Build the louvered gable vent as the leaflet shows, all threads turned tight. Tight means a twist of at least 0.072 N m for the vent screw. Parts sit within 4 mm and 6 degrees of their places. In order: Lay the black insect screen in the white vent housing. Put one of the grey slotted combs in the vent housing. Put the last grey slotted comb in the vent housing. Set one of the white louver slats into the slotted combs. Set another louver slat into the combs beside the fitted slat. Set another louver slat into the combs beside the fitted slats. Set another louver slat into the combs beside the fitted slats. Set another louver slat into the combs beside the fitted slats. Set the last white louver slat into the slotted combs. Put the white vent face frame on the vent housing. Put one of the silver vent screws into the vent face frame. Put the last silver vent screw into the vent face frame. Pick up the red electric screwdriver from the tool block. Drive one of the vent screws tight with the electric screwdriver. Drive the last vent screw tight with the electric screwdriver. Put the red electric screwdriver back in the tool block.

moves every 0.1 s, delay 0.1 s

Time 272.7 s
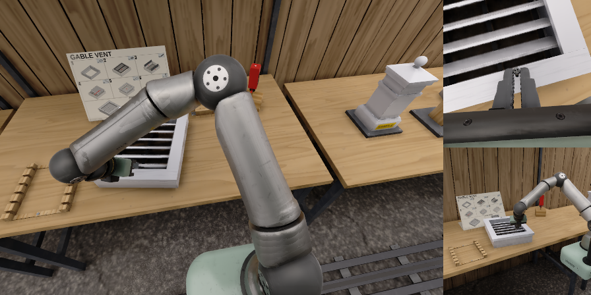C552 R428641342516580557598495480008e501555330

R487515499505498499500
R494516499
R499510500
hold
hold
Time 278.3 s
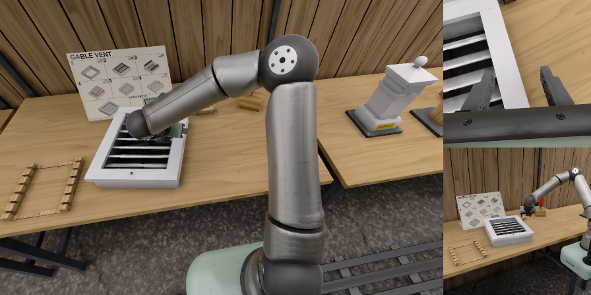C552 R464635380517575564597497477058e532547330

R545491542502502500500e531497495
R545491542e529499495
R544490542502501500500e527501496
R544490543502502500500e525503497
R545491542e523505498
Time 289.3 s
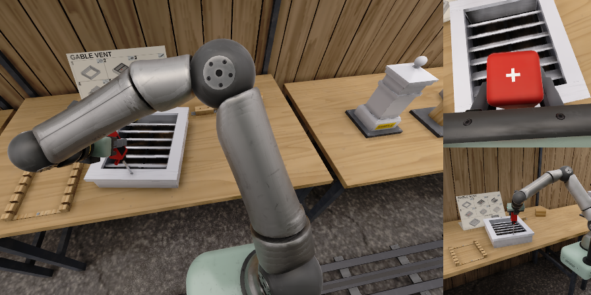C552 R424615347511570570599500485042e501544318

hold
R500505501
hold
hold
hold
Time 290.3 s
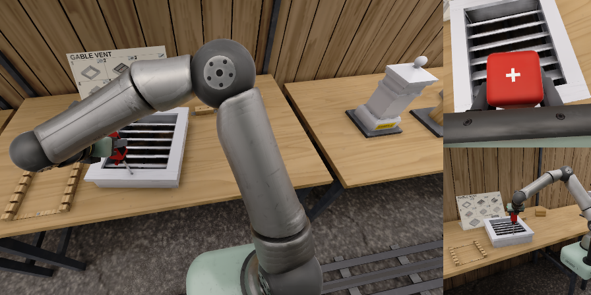C552 R424616347511570570599500485042e501544318

hold
hold
hold
R500505500
hold
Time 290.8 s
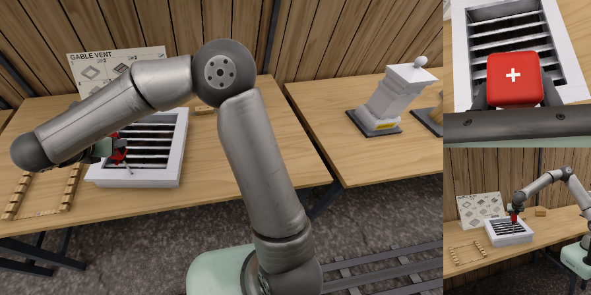C552 R423616347510570570599500487042e502544318

R500505500499502500500
hold
hold
hold
hold
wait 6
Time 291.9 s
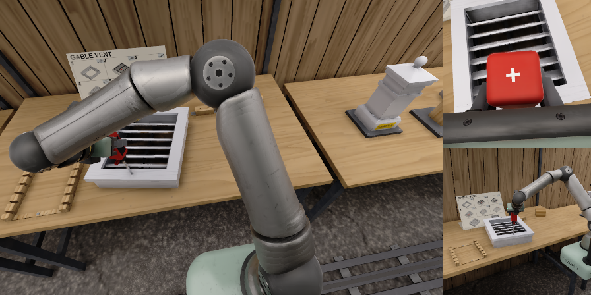C552 R423616347511570570599500485042e501544318

R500503500
R500501500499500500500
R500500500499497500500
R499499500499495500500
R499497500500496500500
R500493500
R500488500
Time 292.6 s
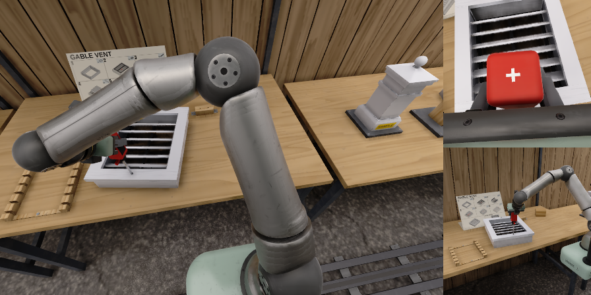C552 R423615347507571570600499491042e503543318

R500486501
R500485505e506498500
R500485512500499500500
R500489528500498500500
R500493543500498500500
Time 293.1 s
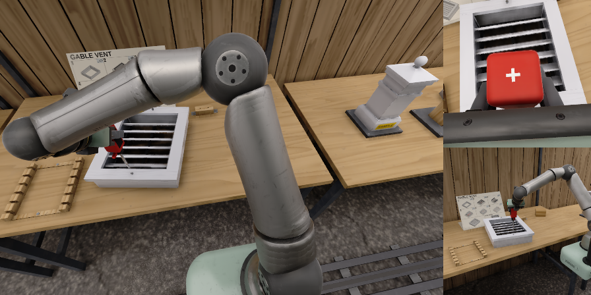C552 R423608350507571570600499491042e506541317

R501497554500498500500
R500499558500497500500e507514520
R500500560500497500500e506517522
R500501561500497500500e503518520
R500500561501497501500e501519519
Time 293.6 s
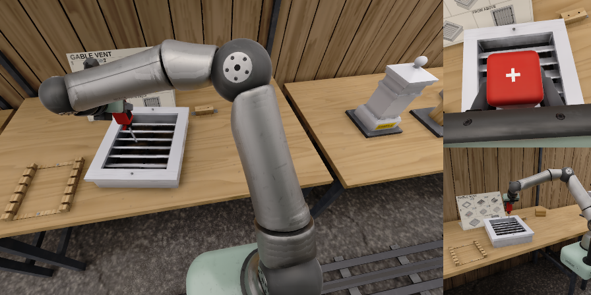C552 R423607378504571570600499496042e509548326

R500500560501497501500
R500500561500497500500
R499500560500496500500
R499500554501497500500
R500501547501498500500
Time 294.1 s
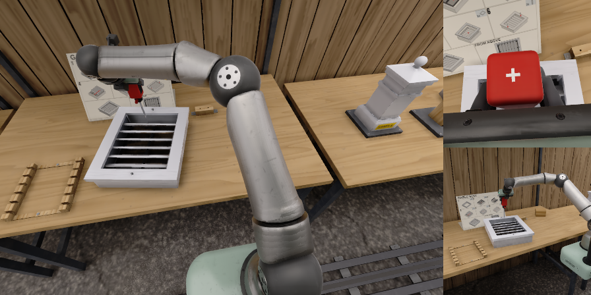C552 R424607412500571570600499501042e507560336

R499504536501498500500
R499508527501498501500
R499510515
R500512507
R499507502
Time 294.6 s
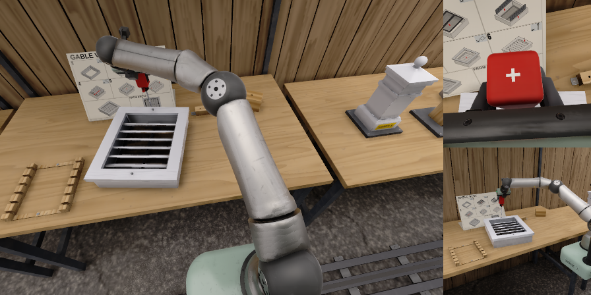C552 R424611430497571571600500504042e502570341

hold
hold
hold
hold
R500501499
R500503499
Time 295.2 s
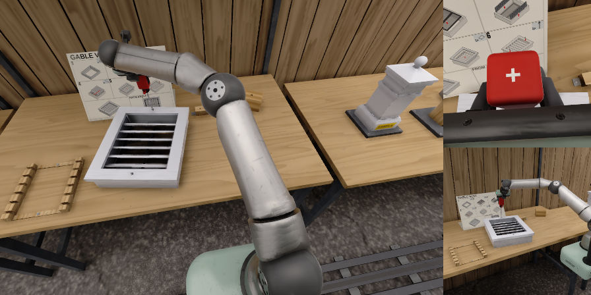C552 R424613431497571571600500505042e502571341

R500504499499500499500
R500505499
R500505500500500500500
R501506499
R500506500
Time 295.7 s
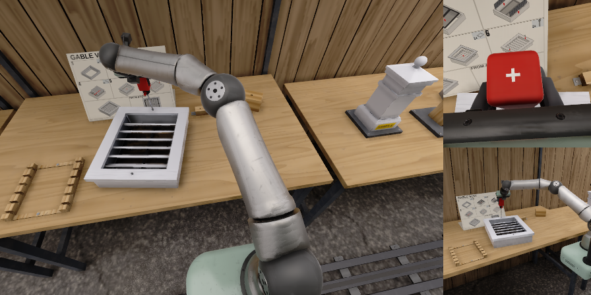C552 R424615431497570571600500505042e502572342

R500506500
hold
hold
hold
hold
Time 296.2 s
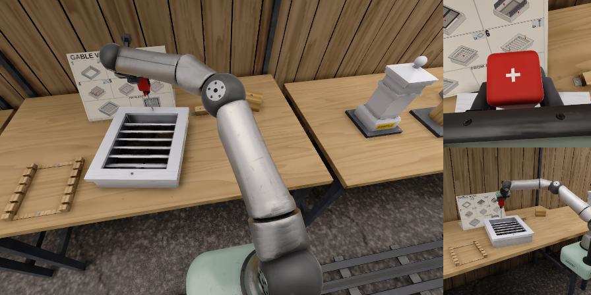C552 R424615431497570571600500505042e502571342

hold
hold
hold
hold
hold
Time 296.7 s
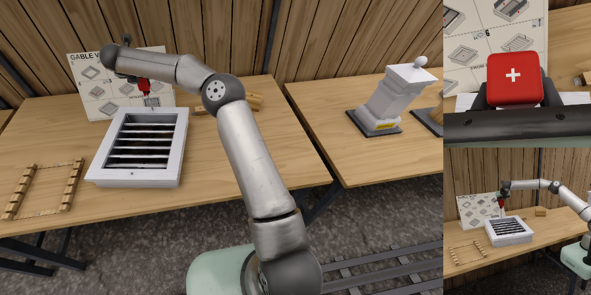C552 R424615431497570571600500505042e502572342

hold
hold
hold
hold
R500505500
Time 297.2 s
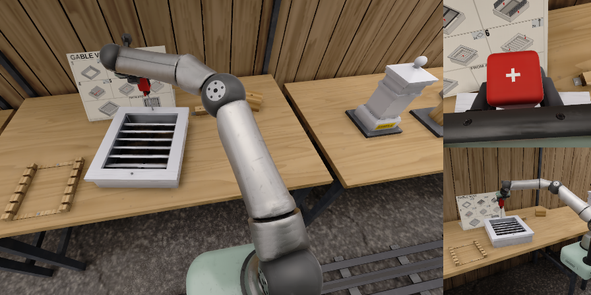C552 R424615431497570571600500505042e502572342

hold
R500505500
hold
hold
R500505500
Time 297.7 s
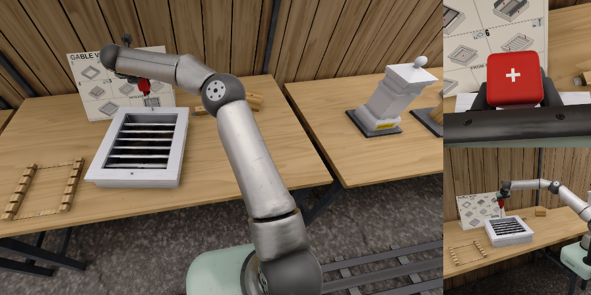C552 R424615431497570571600500505042e502572342

hold
hold
hold
R500505500
hold
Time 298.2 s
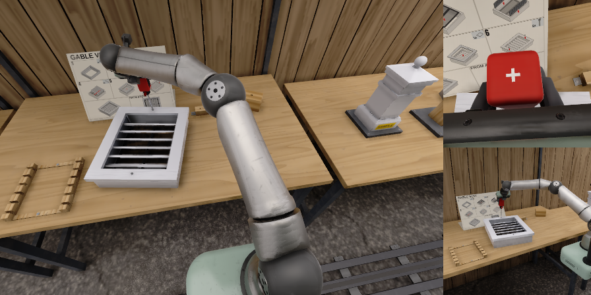C552 R424615431497570571600500505042e502572342

R500505500
hold
hold
R500505500
hold
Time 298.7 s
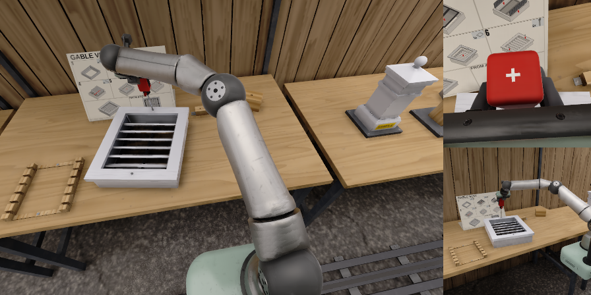C552 R424616431497570571600500505042e502572342

hold
R500505500
hold
R500505500
hold
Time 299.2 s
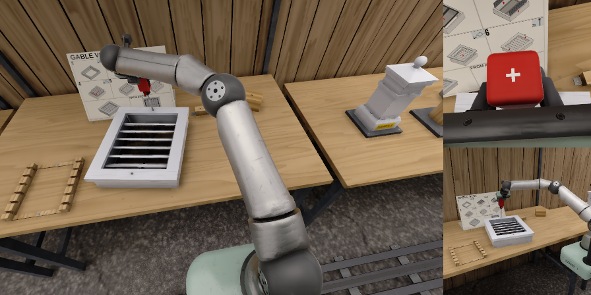C552 R424616431497570571600500505042e502572342

R500505500
hold
hold
R500505500
hold
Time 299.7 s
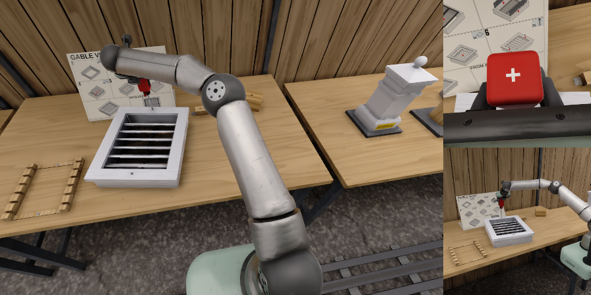C552 R424616431497570571600500505042e502572342

hold
R500505500
hold
R500505500
hold
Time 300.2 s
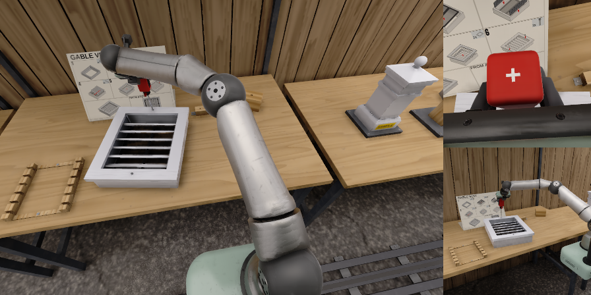C552 R424616431497570571600500505042e502572342

hold
R500506500
hold
hold
hold
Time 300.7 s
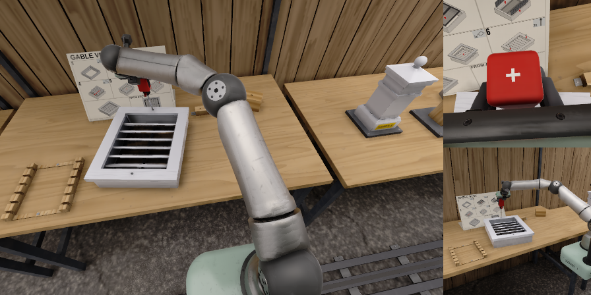C552 R423616431496570571600499506042e503572342

hold
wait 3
R501503500
R501501500499501500500
R500500500499498500500
R499499500499495500500
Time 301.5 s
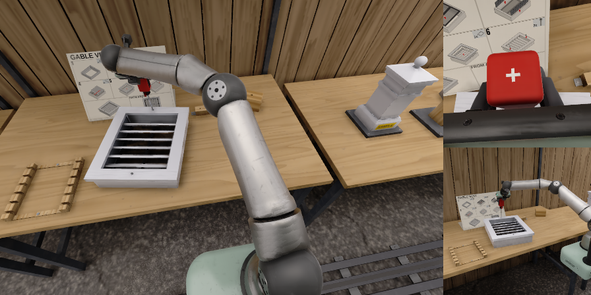C552 R424616431496570571600499506042e503571342

R499497499
R500493499
R500488499
R501485500
R505484501
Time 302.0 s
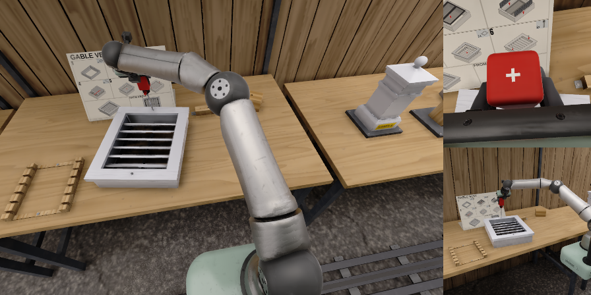C552 R423613431493571570599500510042e504570342

R512485503500501500500
R527489507500503500500e519494503
R541495511500504500500
R551499514500505500500
R556500515500506500500
